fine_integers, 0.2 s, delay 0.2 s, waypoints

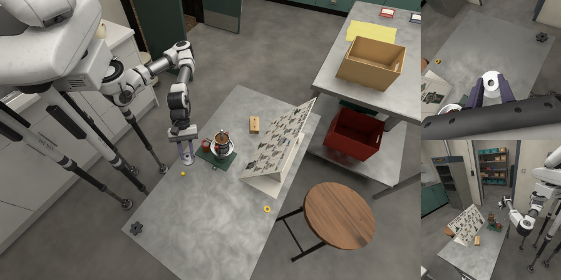R 525 -249 223, 8 -61 -79, -99 -13 0, 28. Base. Camera 646 -635 928, -3 54 -84, 100 -2 -5
52458,-24902,22295,19691,-17293,6787,2849,0,0,0

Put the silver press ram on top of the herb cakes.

57605,-16996,28295,21841,-15221,7522,2038,-38,-65,0
